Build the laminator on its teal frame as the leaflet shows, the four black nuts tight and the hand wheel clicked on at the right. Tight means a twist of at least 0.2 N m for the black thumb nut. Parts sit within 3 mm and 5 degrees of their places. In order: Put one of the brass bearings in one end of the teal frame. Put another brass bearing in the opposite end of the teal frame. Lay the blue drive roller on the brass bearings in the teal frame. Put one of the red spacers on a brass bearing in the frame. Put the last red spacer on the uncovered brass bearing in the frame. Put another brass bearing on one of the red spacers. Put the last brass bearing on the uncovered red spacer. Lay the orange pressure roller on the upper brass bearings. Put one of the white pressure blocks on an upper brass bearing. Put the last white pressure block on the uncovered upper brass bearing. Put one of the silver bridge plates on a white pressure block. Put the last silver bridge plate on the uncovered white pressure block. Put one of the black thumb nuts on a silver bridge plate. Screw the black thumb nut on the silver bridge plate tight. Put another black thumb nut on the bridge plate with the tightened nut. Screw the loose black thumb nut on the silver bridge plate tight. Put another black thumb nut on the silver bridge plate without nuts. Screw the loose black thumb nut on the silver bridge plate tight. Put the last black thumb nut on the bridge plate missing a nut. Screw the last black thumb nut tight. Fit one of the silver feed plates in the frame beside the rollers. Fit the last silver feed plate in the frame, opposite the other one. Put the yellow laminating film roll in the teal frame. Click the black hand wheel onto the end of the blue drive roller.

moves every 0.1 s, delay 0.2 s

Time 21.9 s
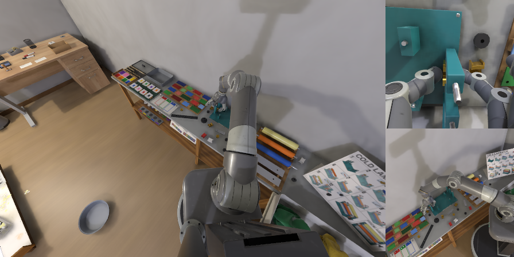C557 R559713440496600502423495564030t500473676i530603672m500526678r470606671e557588357

R500499499t500499500i500514490r500511491
R500494499r500507494
R500488500i500506495r500505496
R500479500
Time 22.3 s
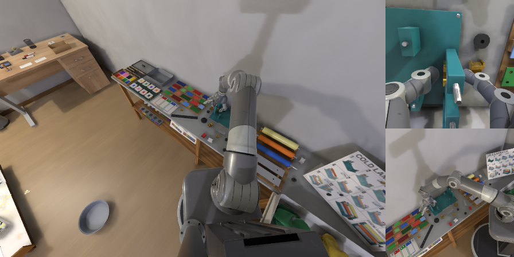C557 R559712439496600502423495564035t500470676i530622659m500528678r470622659e557587357

R500473500r500501499
R500465500i500504497
R499459497
R495460488499503500500i500502498
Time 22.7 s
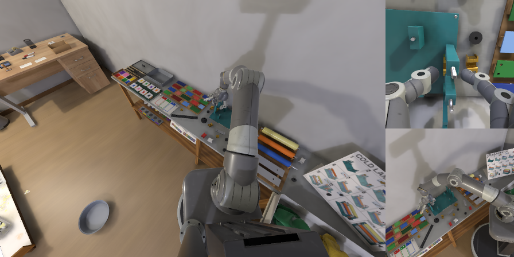C557 R559701439496600502423495564035t500470676i530622659m500528678r470624657e557579354

R489468477499507500500i500501499
R485484467499511499500
R482499460498513498500
R481509459498513498500
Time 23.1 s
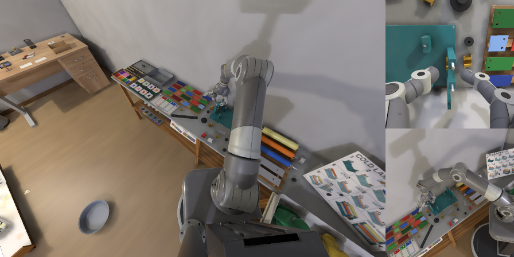C557 R554687430496600502430496571035t500470676i530625657m500528678r470625657e554564346

R481513459498512499500
R483516459498512499500
R484517462499511499500
R486518470499509499500
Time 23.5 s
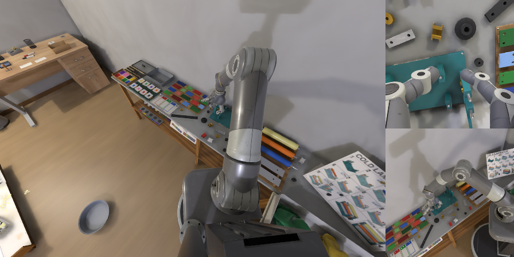C557 R546693412499600501445499584035t500470676i530625657m500528678r470625657e547555340

R490519479499507499500
R495518489
R499515497
R500509499
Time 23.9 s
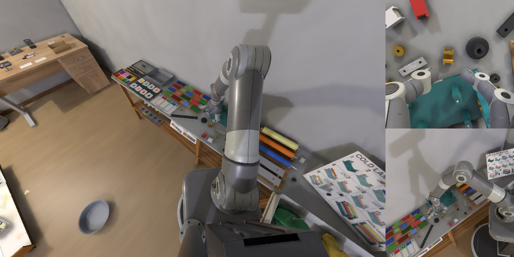C557 R542701402500600500454500589035t500470676i530625657m500528678r470625657e543554340

hold
hold
hold
R500508500
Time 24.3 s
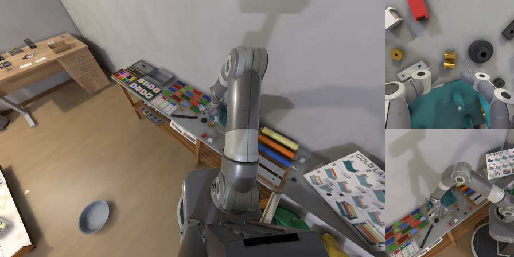C557 R542703402500600500454500589035t500470676i530625657m500528678r470625657e543556342

R500517500
R500523500
R500524500
R500521500
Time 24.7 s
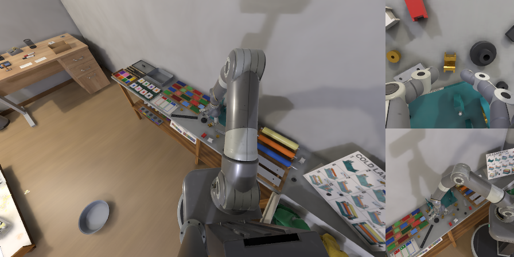C557 R542709402500600500454500589035t500470676i530625657m500528678r470625657e543560345

R500516500
R500511500
R500507500
R501503500
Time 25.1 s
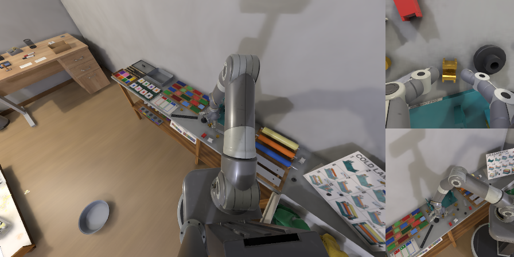C557 R542717402500600500454500589035t500470676i530625657m500528678r470625657e543565348

R501501500
hold
hold
Rt500503500m500497500
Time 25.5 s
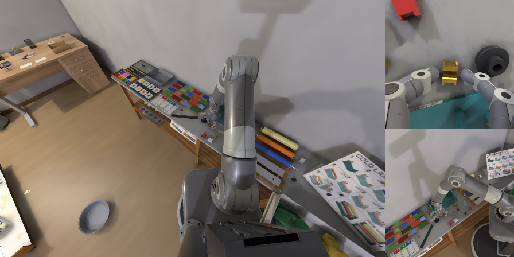C557 R542718402500600500454500589034t500470676i530625657m500528678r470625657e543566349

Rt500511500m500489500
Rt500505499i500498502m500491498r500498502
Rt500501500i500500501m500499500r500501500
Rt500504501m500497501
Rt500503501m500498501
Rt500504500i500501499m500496500r500499500
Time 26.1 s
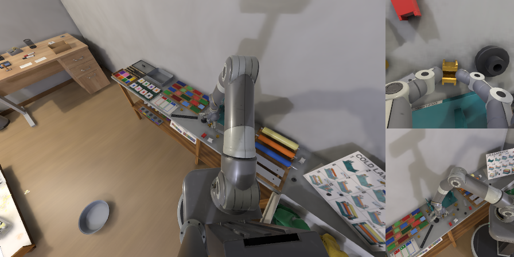C557 R542718402500600500454500589022t500476675i530625657m500521677r470625657e543566349

Rt500505498i500500499m500491497r500499501
Rt500510495i500496503m500484493r500496504
Rt500512495i500492506m500482492r500493506
R500498500t500512496i500493505r500491507
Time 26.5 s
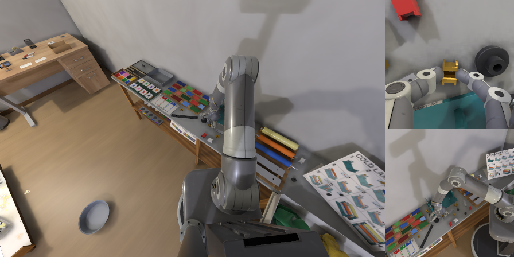C557 R542718402500600500454500589016t500479676i530621660m500518678r470622660e543566349

R500492500t500510497i500496503m500485494r500492506
R500485500t500506498i500499501m500490497r500493505
R500477499r500493505
R502470499t500507498i500500499r500494504
